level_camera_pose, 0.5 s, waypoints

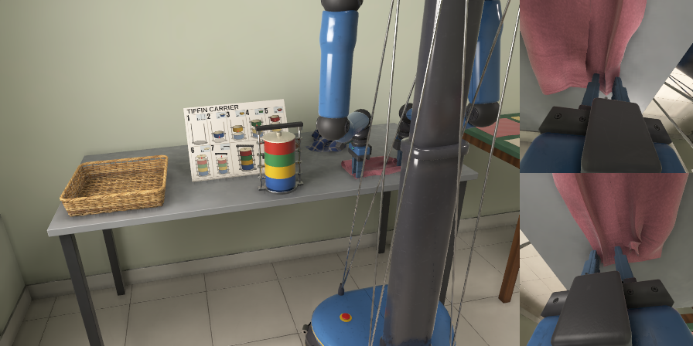R 556 701 1553, 0 100 0, -20 0 98, 31. L 360 701 1499, 0 100 0, 20 0 -98, 26. Base. Camera 715, -2 42 91, 100 4 0
R639675638500600500480500598031 L590675625500600500520500402026 B500500500

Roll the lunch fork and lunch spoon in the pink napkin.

R639676640500600500480500598014 L589676626500600500520500402016
